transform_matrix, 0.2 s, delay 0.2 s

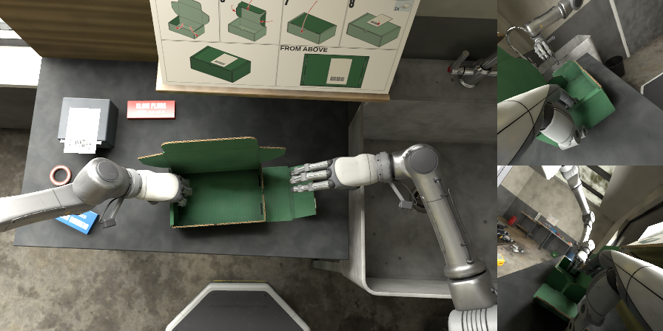R 536 -186 104, -5 55 -83, -7 83 55, 104, tips 9 -10 133, 25 111 135, 6 113 135, -11 113 132. L 515 156 23, 1 -7 -100, -5 100 -7, 3, tips 17 -42 132, 29 -61 135, 6 -61 134, -11 -61 131. Base. Camera 381 -25 1079, 20 0 -98, 1 -100 1
right matrix: -0.996 -0.070 -0.049 0.536 -0.086 0.831 0.549 -0.186 0.002 0.551 -0.834 0.104; gripper: 0.104; thumb: 0.009 -0.010 0.133; index: 0.025 0.111 0.135; middle: 0.006 0.113 0.135; ring: -0.011 0.113 0.132
left matrix: -0.999 -0.050 0.006 0.515 -0.050 0.996 -0.068 0.156 -0.003 -0.068 -0.998 0.023; gripper: 0.003; thumb: 0.017 -0.042 0.132; index: 0.029 -0.061 0.135; middle: 0.006 -0.061 0.134; ring: -0.011 -0.061 0.131
base: 0.000 0.000 0.000

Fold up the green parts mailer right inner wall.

right matrix: -0.996 -0.067 -0.054 0.534 -0.085 0.787 0.611 -0.154 0.002 0.614 -0.790 0.063; index: 0.025 0.112 0.135; ring: -0.011 0.113 0.131
left matrix: -0.999 -0.046 0.002 0.514 -0.046 0.997 -0.067 0.156 0.001 -0.067 -0.998 0.015; gripper: 0.000; thumb: 0.021 -0.076 0.115; index: 0.022 -0.041 0.126; middle: 0.006 -0.052 0.130; ring: -0.011 -0.058 0.129
